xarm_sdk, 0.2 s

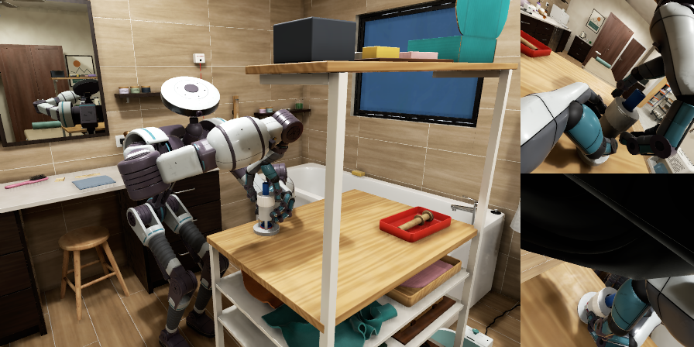R 647 -104 126, 19 3 -98, -98 -8 -20, 74, tips 21 11 153, 30 105 155, 6 105 155. L 648 -97 66, 1 -91 -40, -100 -1 0, 45, tips 22 -25 153, 30 -90 155, 6 -91 155. Camera 1319 -942 519, -61 74 -28, 77 63 -2
right.set_servo_cartesian([646.6, -104.1, 125.9, -168.7, 0.8, -85.0])
right.set_gripper_position(530)
right.move_thumb(21.0, 10.8, 153.1)
right.move_index(29.9, 105.3, 154.7)
right.move_middle(6.0, 105.5, 154.7)
left.set_servo_cartesian([648.3, -97.4, 65.5, -179.9, -66.2, -89.7])
left.set_gripper_position(323)
left.move_thumb(21.5, -24.6, 152.9)
left.move_index(29.5, -89.6, 154.5)
left.move_middle(5.8, -90.7, 154.5)

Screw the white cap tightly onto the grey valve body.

right.set_servo_cartesian([647.2, -104.8, 126.9, -168.7, -0.3, -71.0])
right.set_gripper_position(531)
right.move_thumb(21.0, 10.9, 153.1)
right.move_index(29.7, 105.8, 154.7)
right.move_middle(6.3, 105.7, 154.0)
left.set_servo_cartesian([648.3, -97.2, 65.3, -180.4, -66.2, -89.2])
left.set_gripper_position(220)
left.move_thumb(23.2, -49.7, 147.0)
left.move_index(30.0, -73.3, 151.3)
left.move_middle(6.1, -82.5, 152.4)
